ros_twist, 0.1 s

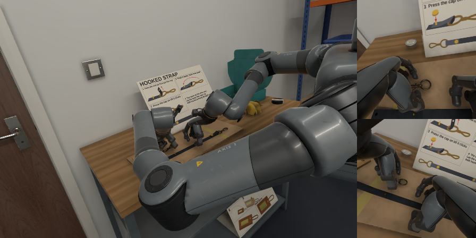R 534 -9 29, 9 28 -96, 89 -45 -5, 19, tips 17 22 108, 26 71 109, 6 43 75, -13 41 66. L 619 43 25, -10 -40 -91, -99 0 11, 15, tips 18 -25 107, 26 -68 108, 6 -44 73, -13 -40 66. Base. Camera 104 580 456, 59 -71 -39, -80 -58 -14

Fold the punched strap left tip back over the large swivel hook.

right_twist: {linear: {x: 0.032, y: 0.044, z: -0.029}, angular: {x: 0.00, y: 0.01, z: -0.04}}
right_gripper: {position: 0.019}
right_thumb: {thumb_x: 0.000, thumb_y: 0.000, thumb_z: 0.000}
right_index: {index_x: 0.000, index_y: 0.000, index_z: 0.000}
right_middle: {middle_x: 0.000, middle_y: 0.000, middle_z: 0.000}
right_ring: {ring_x: 0.000, ring_y: 0.000, ring_z: 0.000}
left_twist: {linear: {x: 0.008, y: -0.006, z: -0.021}, angular: {x: -0.01, y: 0.01, z: 0.10}}
left_gripper: {position: 0.011}
left_thumb: {thumb_x: -0.002, thumb_y: -0.024, thumb_z: 0.006}
left_index: {index_x: 0.000, index_y: 0.000, index_z: 0.000}
left_middle: {middle_x: 0.000, middle_y: 0.001, middle_z: 0.010}
left_ring: {ring_x: 0.000, ring_y: 0.000, ring_z: 0.000}
cmd_vel: {linear: {x: 0.000, y: 0.000}, angular: {z: 0.00}}
